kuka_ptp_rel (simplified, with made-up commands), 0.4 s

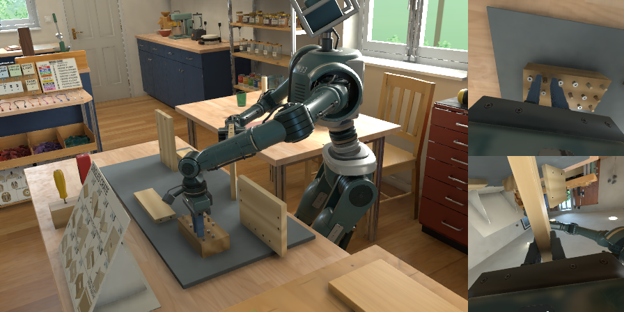R joints 37 43 -66 107 -35 33 85, 376 25 191, 0 100 -1, -100 0 0, 18. L joints 93 64 -117 80 -84 66 39, 471 451 81, -1 0 -100, 42 -91 0, 19. Torso joints 416. Base. Camera 320 1534 737, 3 -93 -37, -100 -1 -5

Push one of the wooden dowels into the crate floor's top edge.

R: GRIP(0.4)
L: PTP_REL {A1 -0.21, A2 -0.04, A3 0.02, A4 -0.24, A5 0.05, A6 -0.13, A7 -0.23}
L: GRIP(0.1)
